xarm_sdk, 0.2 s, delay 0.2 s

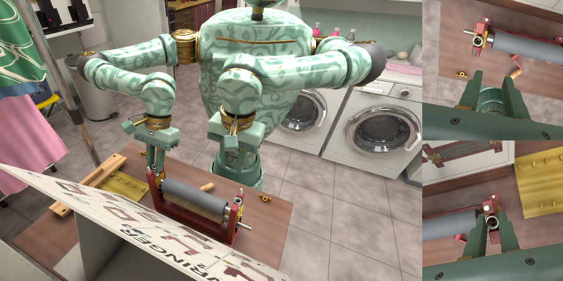R 468 -260 175, 31 -11 -94, -34 -94 0, 18. L 505 -49 246, 2 -1 -100, -34 -94 0, 30. Base. Camera 868 -64 619, -77 -8 -64, -11 99 1
right.set_servo_cartesian([467.9, -260.4, 174.9, -180.0, -19.1, -19.8])
right.set_gripper_position(139)
left.set_servo_cartesian([504.7, -49.0, 246.3, 179.9, -1.1, -19.8])
left.set_gripper_position(233)
base.move(0.0, 0.0, 0.0)

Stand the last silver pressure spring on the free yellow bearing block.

right.set_servo_cartesian([468.3, -260.4, 171.7, -179.9, -19.2, -19.8])
right.set_gripper_position(9)
left.set_servo_cartesian([423.6, -72.3, 180.7, 176.7, -11.5, -36.2])
left.set_gripper_position(287)
